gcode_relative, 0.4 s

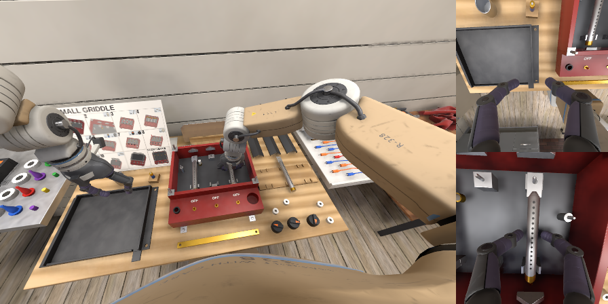R 460 -80 891, 24 0 -97, 0 -100 0, 29, tips 0 -23 146, 0 23 146. L 326 272 1054, 0 0 -100, 0 -100 0, 44, tips 0 31 146, 0 -30 147. Base. Camera 94 -10 1456, 63 -10 -77, -15 -99 0

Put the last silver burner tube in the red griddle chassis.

T1 G91 G1 X0.0 Y-0.6 Z34.1 A0.0 B0.0 C0.0 S33.4
T1 M100 (thumb) 0.0 -0.1 0.0
T1 M100 (index) 0.0 0.3 0.0
